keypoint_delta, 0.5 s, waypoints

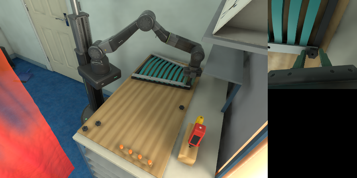R 390 684 827, 1 100 0, 100 -1 -9, 38. Base. Camera 745, 1 67 74, 100 -1 0

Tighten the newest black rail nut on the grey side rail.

R501500500523500447475500552 B500500500
